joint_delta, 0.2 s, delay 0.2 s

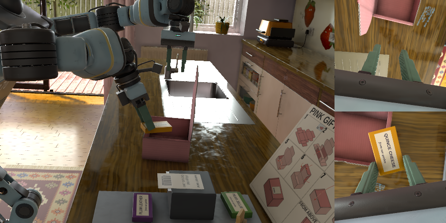R joints 138 44 -105 115 75 -74 58, 555 -188 911, 43 0 -90, 25 -96 12, 48. L joints 133 9 -82 48 100 -99 -55, 643 68 1016, -2 -17 -98, -99 12 0, 36. Torso joints 340. Base. Camera 542 -1144 1270, 6 95 -32, 100 -5 7

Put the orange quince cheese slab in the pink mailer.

R488318508370515429710494 L499500500501500501501500 B500500500
